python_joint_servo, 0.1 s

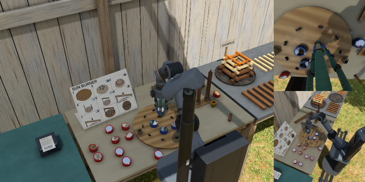R joints 19 -8 36 101 -13 51 -78, 583 -120 78, 0 0 -100, 81 -59 0, 52. Torso joints 749. Base. Camera -670 672 1409, 71 -35 -62, -47 -88 -4
arm.servo_j([0.331, -0.147, 0.622, 1.763, -0.234, 0.884, -1.359])
arm.gripper.move(0.052)
torso.move(0.749)
base.move(0.000, 0.000, 0.000)

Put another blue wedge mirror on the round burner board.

arm.servo_j([0.316, -0.153, 0.653, 1.769, -0.210, 0.835, -1.332])
arm.gripper.move(0.047)
